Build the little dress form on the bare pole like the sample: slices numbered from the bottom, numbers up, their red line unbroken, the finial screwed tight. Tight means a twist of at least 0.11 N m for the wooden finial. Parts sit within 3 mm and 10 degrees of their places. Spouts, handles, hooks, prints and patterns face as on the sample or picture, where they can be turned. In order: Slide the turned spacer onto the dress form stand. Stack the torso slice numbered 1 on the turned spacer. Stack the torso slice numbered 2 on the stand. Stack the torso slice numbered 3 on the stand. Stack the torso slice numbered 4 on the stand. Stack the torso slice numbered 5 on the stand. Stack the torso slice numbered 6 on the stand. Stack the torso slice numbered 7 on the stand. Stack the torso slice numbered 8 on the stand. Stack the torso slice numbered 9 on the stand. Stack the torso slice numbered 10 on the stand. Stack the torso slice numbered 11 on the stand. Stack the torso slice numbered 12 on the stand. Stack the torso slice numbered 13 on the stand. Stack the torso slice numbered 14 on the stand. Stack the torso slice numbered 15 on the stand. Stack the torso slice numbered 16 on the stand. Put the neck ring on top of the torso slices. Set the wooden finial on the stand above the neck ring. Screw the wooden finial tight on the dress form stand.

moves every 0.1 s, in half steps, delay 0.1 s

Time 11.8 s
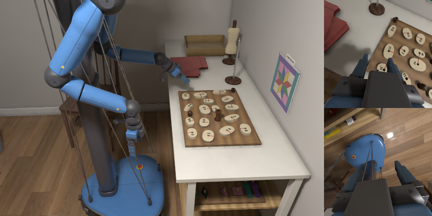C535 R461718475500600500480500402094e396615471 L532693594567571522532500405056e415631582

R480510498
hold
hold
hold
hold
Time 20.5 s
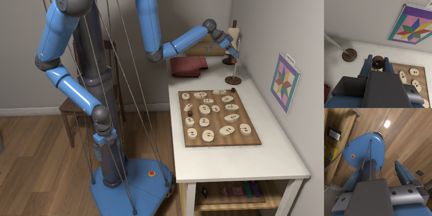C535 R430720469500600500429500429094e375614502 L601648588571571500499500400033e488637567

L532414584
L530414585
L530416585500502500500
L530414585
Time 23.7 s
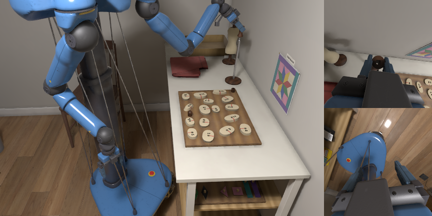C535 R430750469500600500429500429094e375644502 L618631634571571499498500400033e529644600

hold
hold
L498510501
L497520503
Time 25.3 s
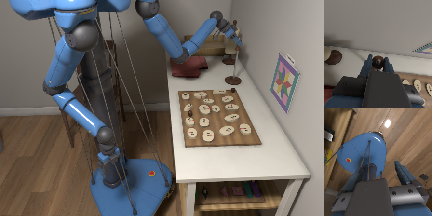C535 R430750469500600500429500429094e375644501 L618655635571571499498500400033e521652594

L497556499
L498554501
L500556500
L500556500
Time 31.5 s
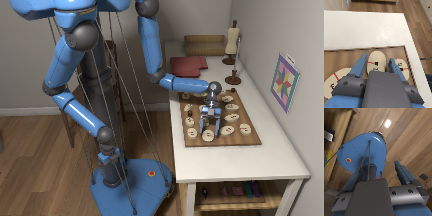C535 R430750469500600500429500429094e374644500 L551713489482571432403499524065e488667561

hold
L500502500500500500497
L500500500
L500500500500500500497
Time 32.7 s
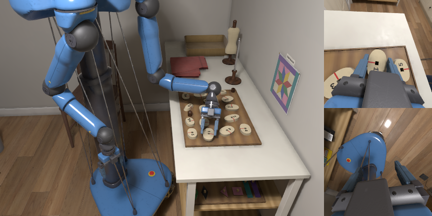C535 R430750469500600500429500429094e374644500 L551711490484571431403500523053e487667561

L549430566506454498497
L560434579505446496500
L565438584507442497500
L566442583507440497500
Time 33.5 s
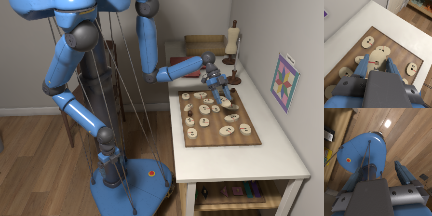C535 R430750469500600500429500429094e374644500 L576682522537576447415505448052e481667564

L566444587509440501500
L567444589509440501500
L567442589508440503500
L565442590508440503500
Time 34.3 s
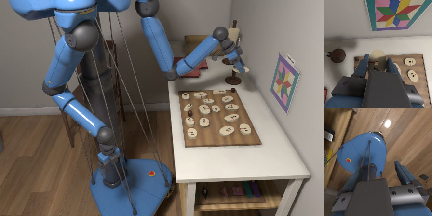C535 R430750469500600500429500429094e374644500 L605657562558581502488512401052e511662563

L554446590504440505500
L548450591502440504500
L539458590500442500500
L529464587501442497500
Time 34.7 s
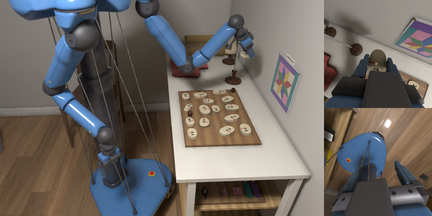C535 R430750469500600500429500429094e374644500 L617645582548583529533514406052e531652564

L520470587501440497500
L513476585502440495500
L506482584503442490500
L501488582504444490500
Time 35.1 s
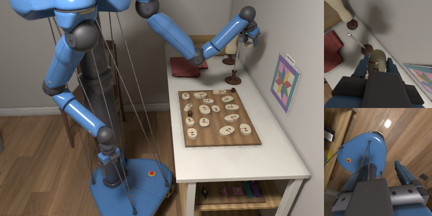C535 R430750469500600500429500429094e374644500 L622639601532582548571513431052e543642569

L495492582506444489500
L488496581508442488500
L484498578508444488500
L480502573511448489500
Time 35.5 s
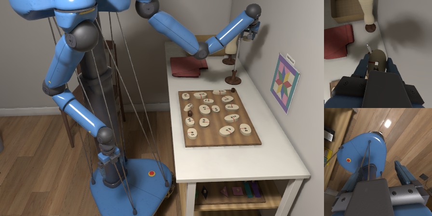C535 R430750469500600500429500429094e374644500 L621637620514578561595508469052e548637574

L480504562511456491500
L484504550510464492500
L486502534508474494500
L489502522506482498500
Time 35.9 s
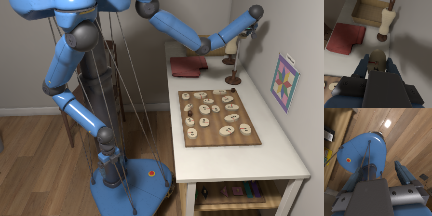C535 R430750469500600500429500429094e374644500 L617638634496572569600501504052e550633579

L496500510
hold
hold
L499510498
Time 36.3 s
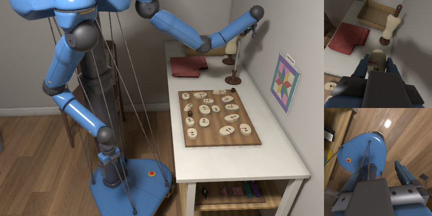C535 R430750469500600500429500429094e374644500 L616638637491571570599500512052e551632580

L497518499
L498522501502502499500
L501522502
L500522500500500500500
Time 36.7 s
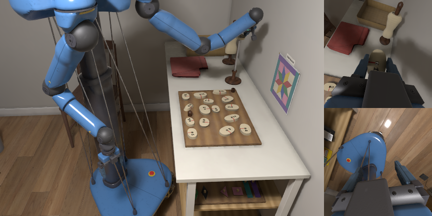C535 R430750469500600500429500429094e374644500 L615641637492570571599500511052e549634580

L499522498
L500524500
L500528500
L500538500
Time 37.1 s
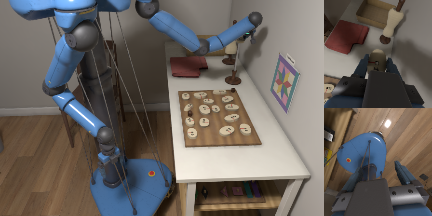C535 R430750469500600500429500429094e374644500 L615647637492570571599500511052e548635579

L500550500
L500564500500500500508
L500576500
L500582500
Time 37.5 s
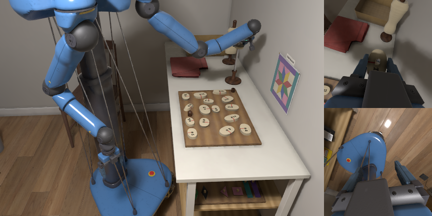C535 R430750469500600500429500429094e374644500 L615658637492570571599500511054e545638579

L500582500499500498508
L497582499
L498582501
L500580500
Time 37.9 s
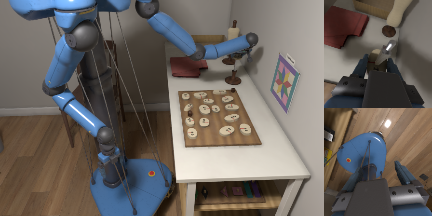C535 R430750469500600500429500429094e374644500 L615676637492570571599500511055e542641578

L500574500
L500560500
L499546498
L499532498
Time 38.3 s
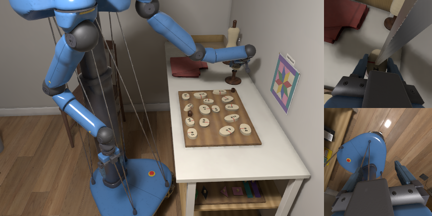C535 R430750469500600500429500429094e374644500 L615692637492570571599500511056e543641578

L500520500500500500513
L500510500
hold
hold
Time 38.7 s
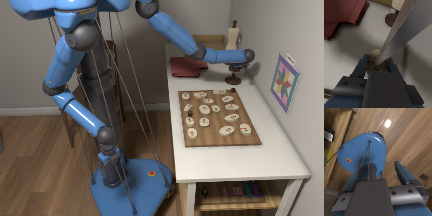C535 R430750469500600500429500429094e374644500 L615698637492570571599500511056e543640578

hold
hold
hold
hold
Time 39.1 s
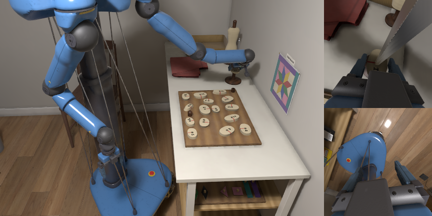C535 R430750469500600500429500429094e374644500 L615698637492570571599500511069e543640578

hold
hold
L502488484
L503478464500502500500
L497474441500508500500
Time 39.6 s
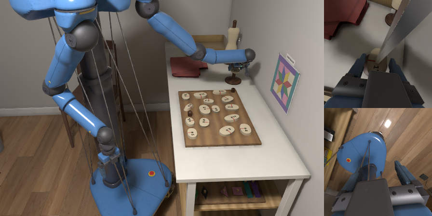C535 R430750469500600500429500429094e374644500 L616696635492570571599500511069e543641578

L486476424500514500500
L467488419500526500500
L448500420501536502525
L433508415501544502500
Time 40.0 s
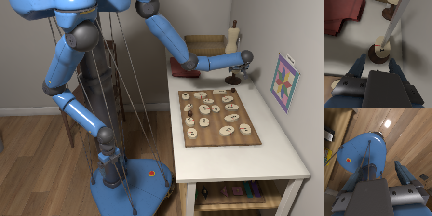C535 R430750469500600500429500429094e374644500 L611693618503571571600500496069e532651570

L425512407500550500500
L419516403500554500500
L417518402500558500500
L417518402500558500500
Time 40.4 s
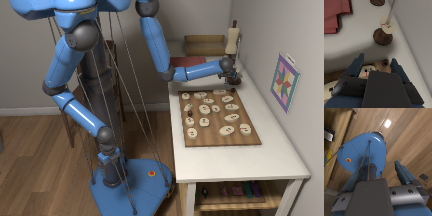C535 R430750469500600500429500429094e374644500 L594695597530571564591500458085e502665564

L416518400500556500500
L415520399501558502500
L415520399501558502500
L417518398500558500500
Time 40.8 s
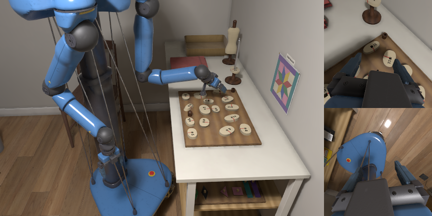C535 R430750469500600500429500429094e374644500 L575699575554571546564501423094e470667566

L418518400500558500500
L424518410498552501500
L437516424498544501500
L452512442498534501500
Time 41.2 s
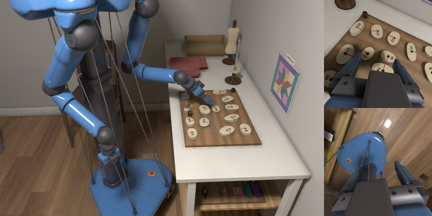C535 R430750469500600500429500429094e374644500 L558702555567571521529501404094e450660580

L467510457498522501500
L481506475500512500500
L492502490500506500500
L499500498
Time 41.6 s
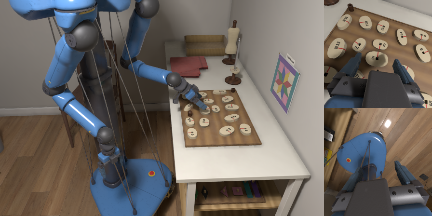C535 R430750469500600500429500429094e374644500 L551704547570571511514501401094e447657590

hold
hold
L504506500
L514512503
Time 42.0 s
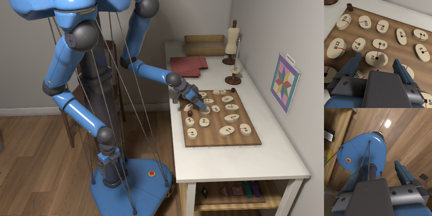C535 R430750469500600500429500429094e374644500 L551704547570571510514500401094e447657590

L523520504
L528530504500500500497
L523534504
L513532501
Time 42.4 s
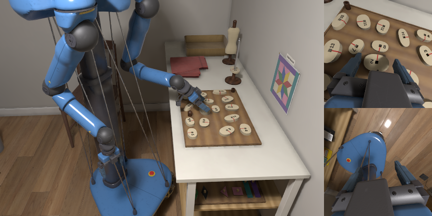C535 R430750469500600500429500429094e374644500 L557709548570571510514500401094e448659585

L504526500
L501520502500498500497
L500512500
L500506500500500500497
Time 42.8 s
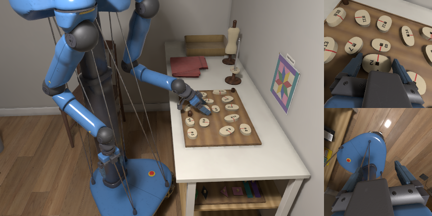C535 R430750469500600500429500429094e374644500 L558715548570571511515500401088e449660583

hold
L500500500500500500497
hold
L500500500
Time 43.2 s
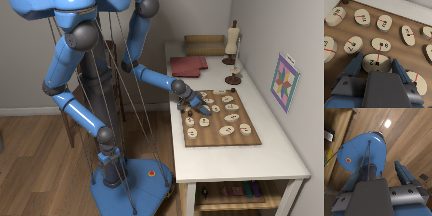C535 R430750469500600500429500429094e374644500 L558715548570571511515500401084e449660583

L500500500500500500497
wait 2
L500490500500500500497
L500476500
L498466486500496500500
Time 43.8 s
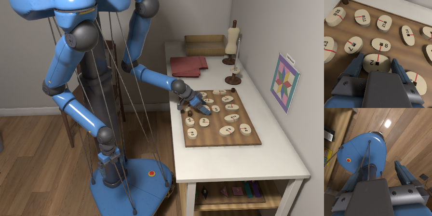C535 R430750469500600500429500429094e374644500 L558714548570571511515500401081e449660583

L500460463500488500500
L500468437500478500497
L497482415500468500500
L497492402500464500500
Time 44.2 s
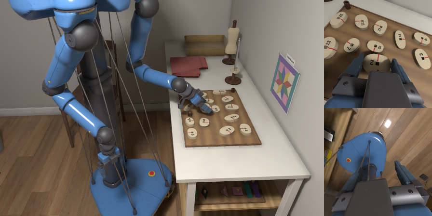C535 R430750469500600500429500429094e374644500 L557707540569571517524500403080e458662584

L497498398500464500500
L495502398501464502500
L493502399499464503500
L495506403498464501500
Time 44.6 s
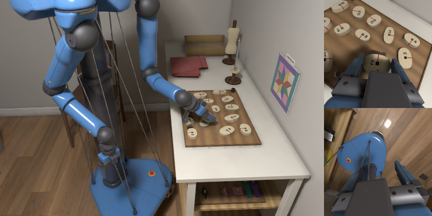C535 R430750469500600500429500429094e374644500 L556706518562570535549500413079e479667566

L495512409500468500500
L497520430500476500500
L499530455498484501500
L497534477499492503500
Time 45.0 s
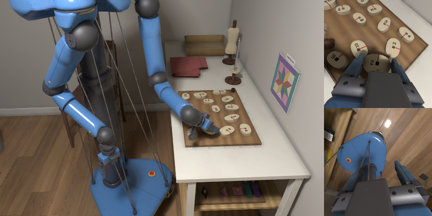C535 R430750469500600500429500429094e374644500 L555709499552570549569500427079e491664542

L497528493498498501515
L500518500498500501500
hold
L500502500
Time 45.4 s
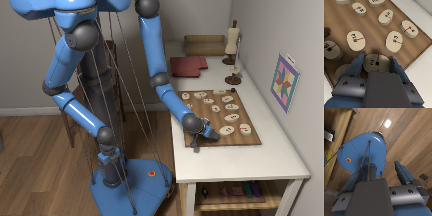C535 R430750469500600500429500429094e374644500 L555715496549571551572500430079e492663538

hold
hold
hold
hold
L500482500
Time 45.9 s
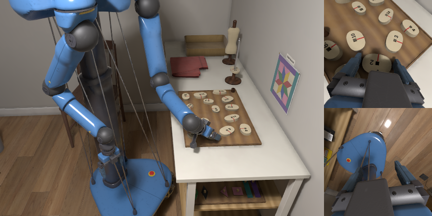C535 R430750469500600500429500429094e374644500 L555715496549571551572500430094e492663538

L500466500500502500500
L500462500500516500500
L498466501500532500497
L497476503502544499500
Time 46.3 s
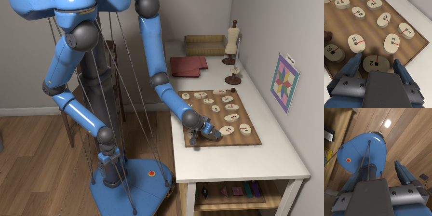C535 R430750469500600500429500429094e374644500 L555709496552571548568500427094e491663540

L497486503501552497500
L496492502500554500500
L498496501500554500497
L497498499500554500500
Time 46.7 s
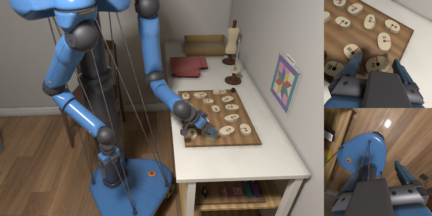C535 R430750469500600500429500429094e374644500 L554706496566571526536500407091e484667555

L496498500500554500497
L494496500500554500500
L494496502499554498497
L494496500499556498500
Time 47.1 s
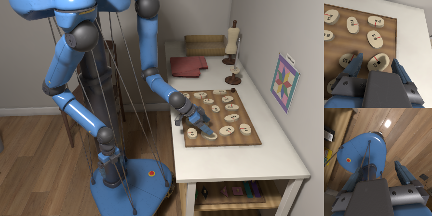C535 R430750469500600500429500429094e374644500 L553705496570571497495501400085e477667570

L494498500500554500497
L492498501501552502500
L492498501500550500497
L494498500500542500500
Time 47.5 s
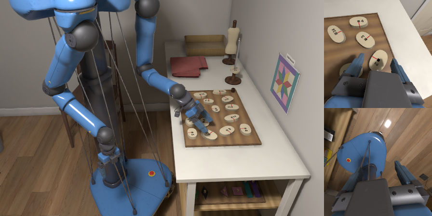C535 R430750469500600500429500429094e374644500 L552704497563571468455500411079e469665580

L496498500500534500497
L496498500500526500500
L498498501500516500500
L498500501500508500500
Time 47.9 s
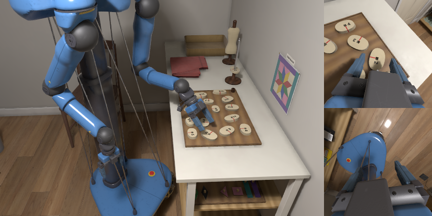C535 R430750469500600500429500429094e374644500 L550704497552571453433500426073e463664581

hold
L500500500
hold
L502502499
L506508493
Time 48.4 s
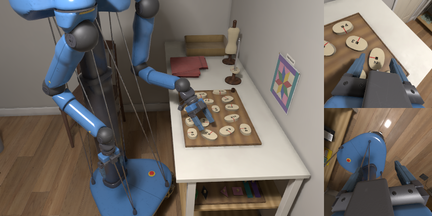C535 R430750469500600500429500429094e374644500 L550704497550571451430500428073e463664581

L513514488500500500497
L517524482500502500500
L520530481
L514532486
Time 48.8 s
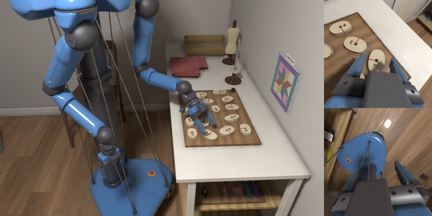C535 R430750469500600500429500429094e374644500 L553707494550571450430500429073e465665578

L508530493
L501524497500500500497
L500518500
L500510500500500500497
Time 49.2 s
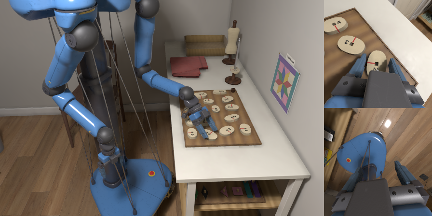C535 R430750469500600500429500429094e374644500 L555714492550571450430500429067e468666576

hold
L500500500500500500497
hold
L498500501500500500497
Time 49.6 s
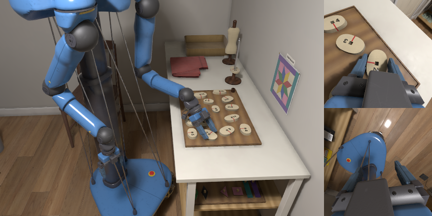C535 R430750469500600500429500429094e374644500 L555715492550571450430500429061e468666576

hold
L500498500500500500497
hold
hold
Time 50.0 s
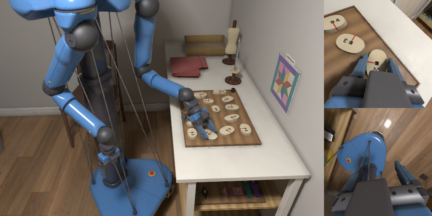C535 R430750469500600500429500429094e374644500 L555715492550571450430500429057e468666576

L500500500500500500497
L501490502
L501470502
L507450517500492500500
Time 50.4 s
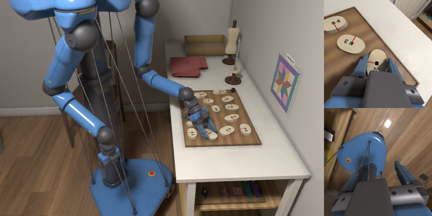C535 R430750469500600500429500429094e374644500 L555713492550571450430500429055e468666576

L521436546500476500497
L535430574500460500500
L545432598500448500500
L550436611502442499500
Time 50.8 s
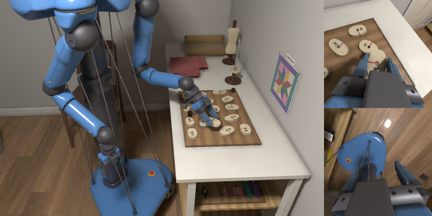C535 R430750469500600500429500429094e374644500 L560699504559571462447499415053e465665577

L551440615502440499500
L551442615499438498500
L551444615499438498500
L550442616502438499500
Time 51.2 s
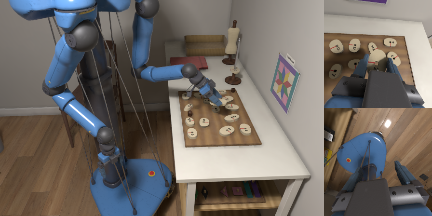C535 R430750469500600500429500429094e374644500 L571686529570571492489499401053e463665575

L550442616502438499500
L550442616500440500500
L548442617500440500500
L547442615502438499500
